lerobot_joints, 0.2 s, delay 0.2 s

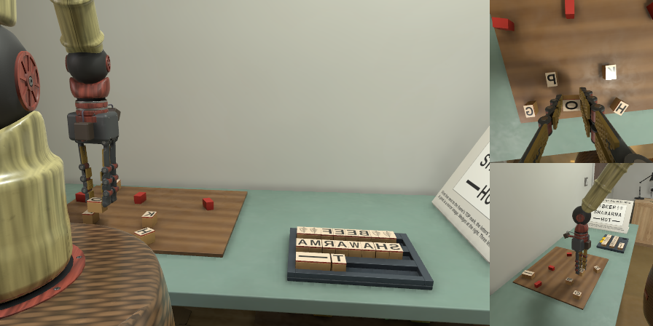R joints 2 13 37 97 0 33 -162, 541 -11 89, 0 0 -100, -34 -94 0, 33. Torso joints 231. Base. Camera -392 -195 386, 96 -14 -25, -14 -99 0
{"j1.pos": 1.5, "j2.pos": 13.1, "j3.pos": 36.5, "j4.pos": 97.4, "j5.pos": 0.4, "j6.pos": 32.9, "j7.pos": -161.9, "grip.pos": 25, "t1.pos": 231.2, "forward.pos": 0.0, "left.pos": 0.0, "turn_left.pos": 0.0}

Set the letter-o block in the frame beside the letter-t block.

{"j1.pos": 14.9, "j2.pos": 8.1, "j3.pos": 38.3, "j4.pos": 103.5, "j5.pos": 0.5, "j6.pos": 30.3, "j7.pos": -157.0, "grip.pos": 18, "t1.pos": 231.2, "forward.pos": 0.2, "left.pos": 0.1, "turn_left.pos": 0.0}
